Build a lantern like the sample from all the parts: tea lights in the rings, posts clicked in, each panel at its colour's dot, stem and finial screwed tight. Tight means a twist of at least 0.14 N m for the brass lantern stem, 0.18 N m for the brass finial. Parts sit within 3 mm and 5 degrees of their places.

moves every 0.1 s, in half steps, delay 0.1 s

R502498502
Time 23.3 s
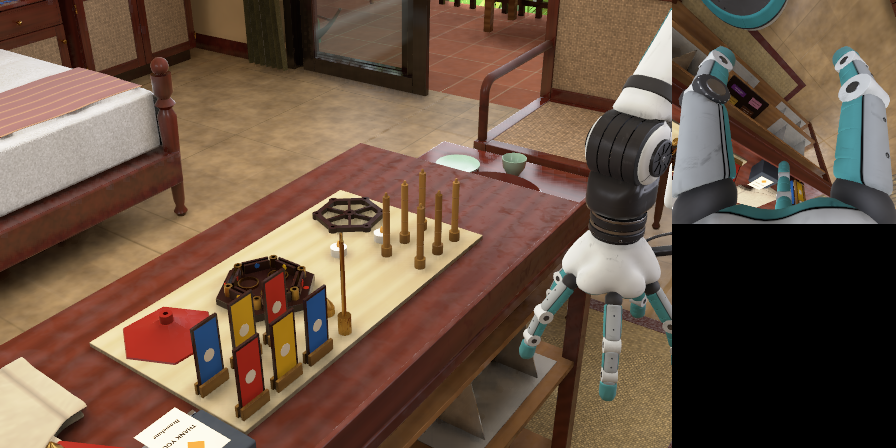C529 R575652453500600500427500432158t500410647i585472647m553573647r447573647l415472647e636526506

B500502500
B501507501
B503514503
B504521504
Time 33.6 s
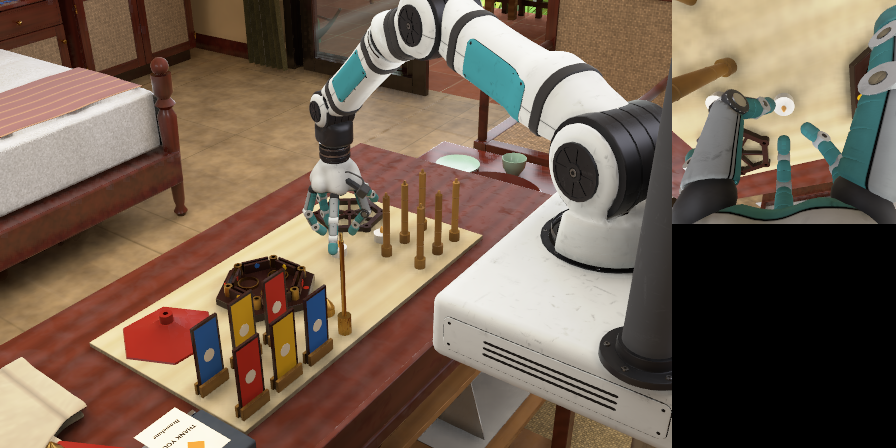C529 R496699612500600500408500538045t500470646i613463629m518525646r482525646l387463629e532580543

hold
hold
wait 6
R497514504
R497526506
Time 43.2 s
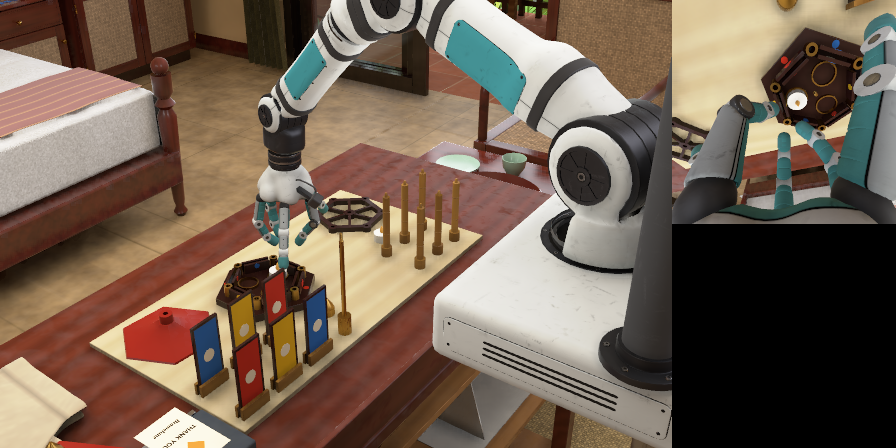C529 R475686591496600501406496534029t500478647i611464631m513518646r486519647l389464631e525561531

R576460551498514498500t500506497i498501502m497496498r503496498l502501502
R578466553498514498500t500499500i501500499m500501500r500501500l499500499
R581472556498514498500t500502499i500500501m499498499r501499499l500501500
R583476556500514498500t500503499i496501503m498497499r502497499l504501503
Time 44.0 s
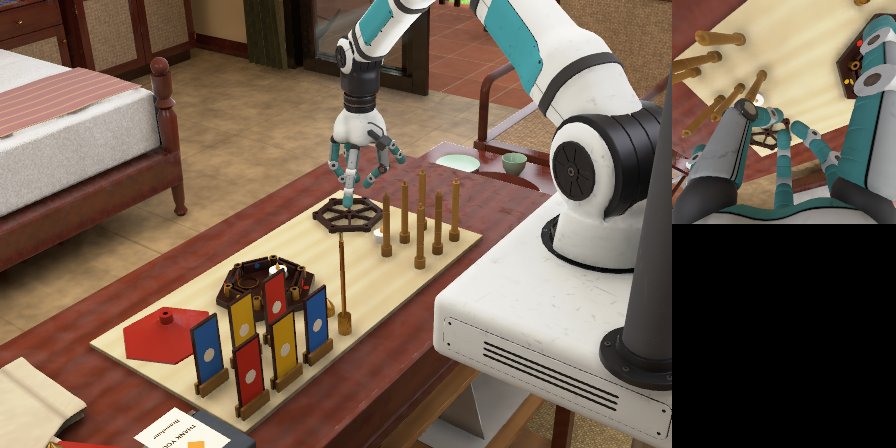C529 R510673612498600500415498553015t500486643i607466634m509513644r490514644l393465634e542555537

R574502550501514496500t500494503
R561510542500512498500
R541516530500508498500
R523516518
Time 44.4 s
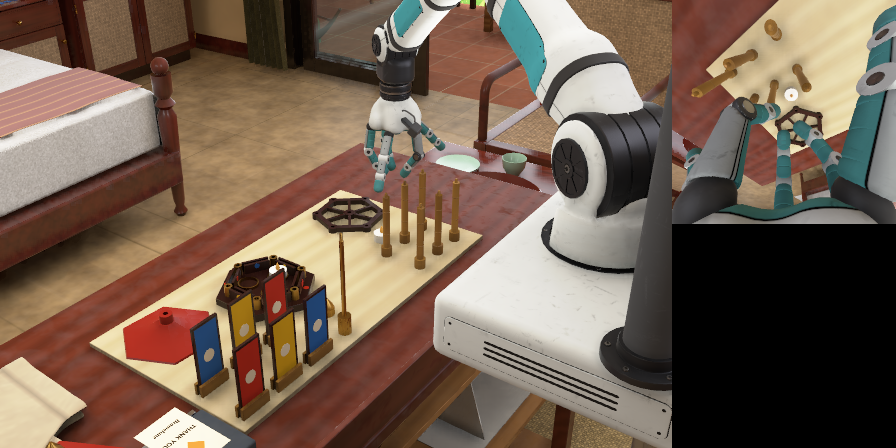C529 R528673622499600500421499562025t500479647i613463629m512517647r488517646l387463629e551560543

R506512509
hold
R497504504
hold
hold
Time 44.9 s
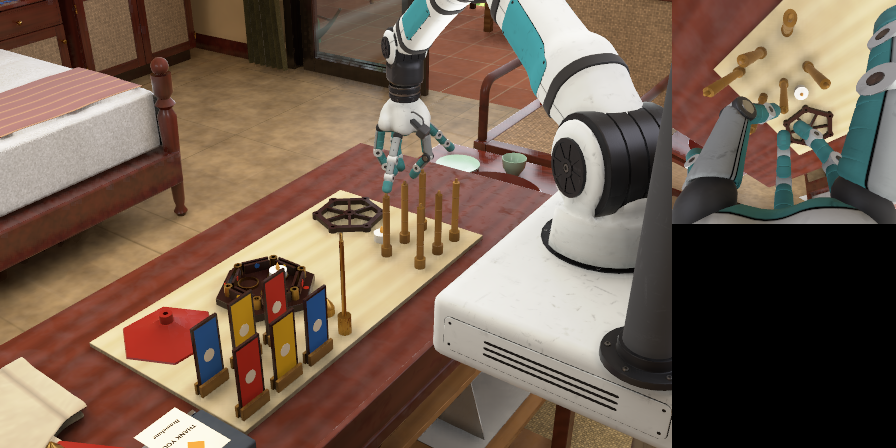C529 R530674624500600500422500562025t500479647i613463629m512517647r487517646l387463629e551561543

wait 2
R500514502
R500528500
R500544500
R498554502
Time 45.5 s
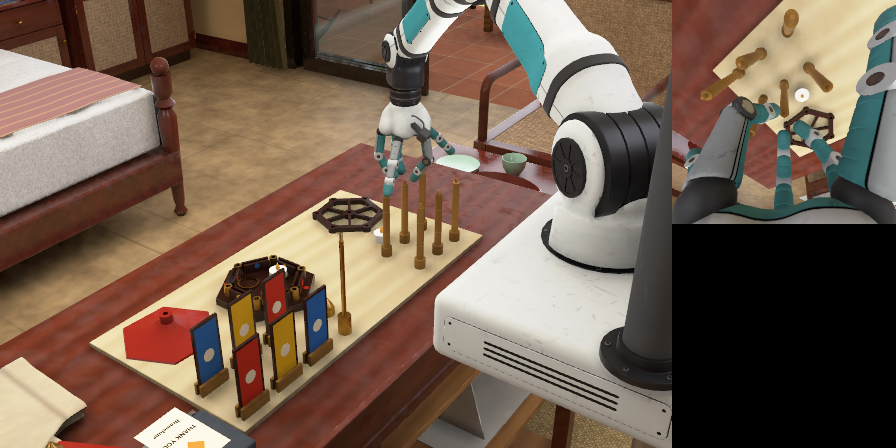C529 R530677623500600500422500562025t500479647i613463629m512517647r487517646l387463629e551562544

R497556504
R497554504
R497544504
R497532504
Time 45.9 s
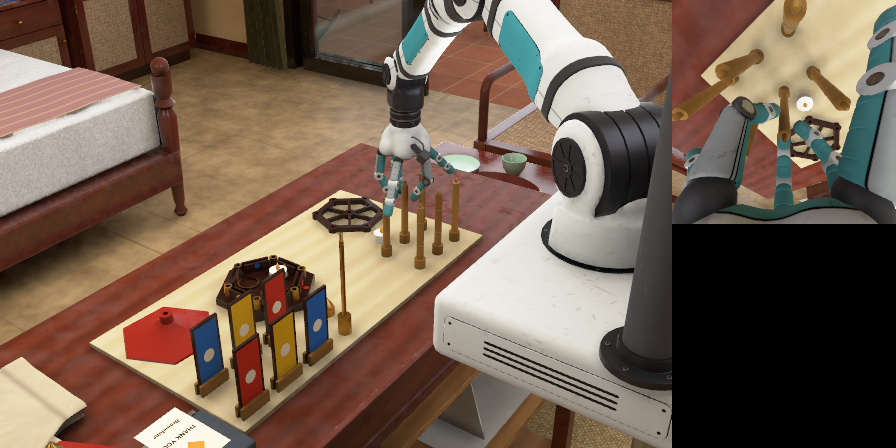C529 R530688623500600500422500562025t500479647i613463629m512517647r487517646l387463629e550569546

R497518504
hold
hold
Rt500502500m499499500r501499500
Rt500505500m497496500r503497500
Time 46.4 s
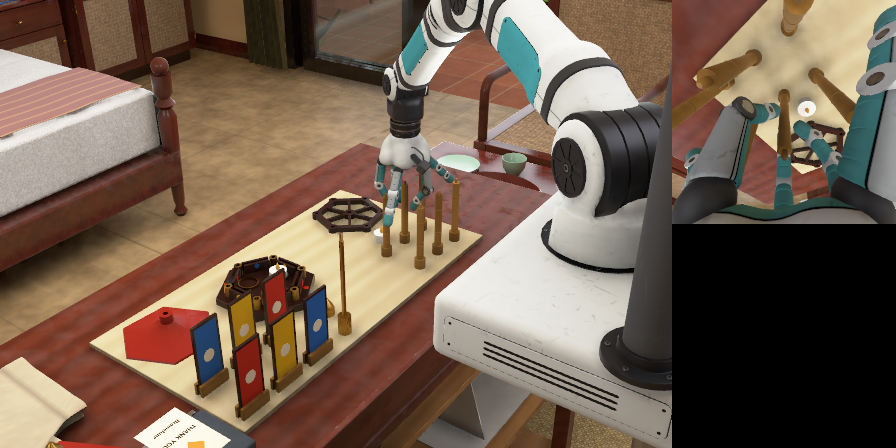C529 R530692623500600500422500562025t500479647i613463629m512517647r487517646l387463629e550571547

Rt500505500r503496500
Rt500505500m497496500r503496500
Rt500505500m497495500r503496500
Rt500505500m497496500r503496500
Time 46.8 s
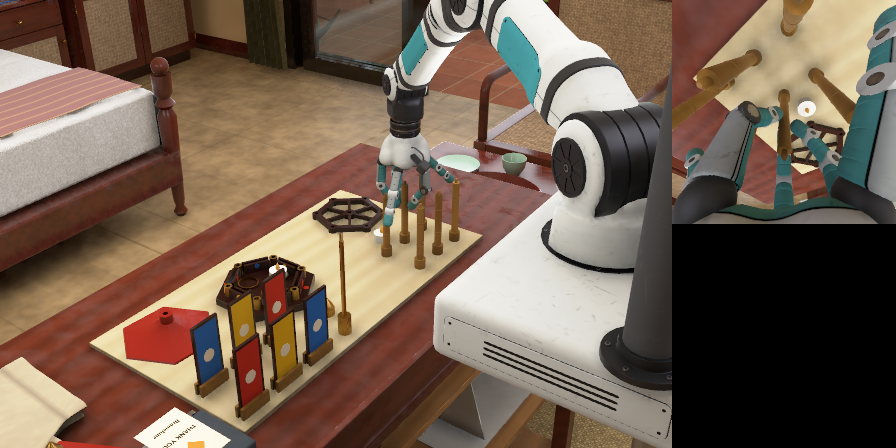C529 R530692623500600500422500562014t500486647i613463629m509512647r491512647l387463629e550571547

Rt500505500m497495500r503496500
Rt500500499m500499499
Rt500510494i498501502m494492494r505493495l502501502
Rt500519487i494502505m489485488r510487489l505502505
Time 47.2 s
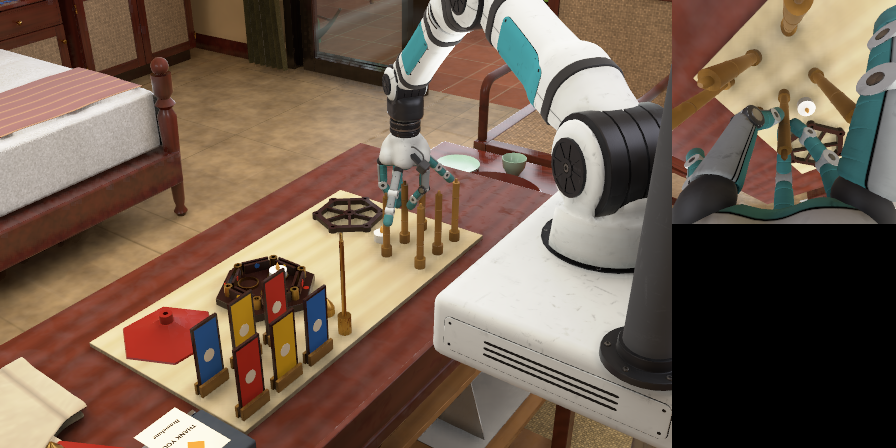C529 R530692623500600500422500562011t500486648i613463629m508511648r492510648l387463629e550571547

Rt500523485m487483487r511485487l506502505
Rt500518489i494502505m490486490r509488491l506502505
Ri494502505l506502505
Ri494502505l506502505
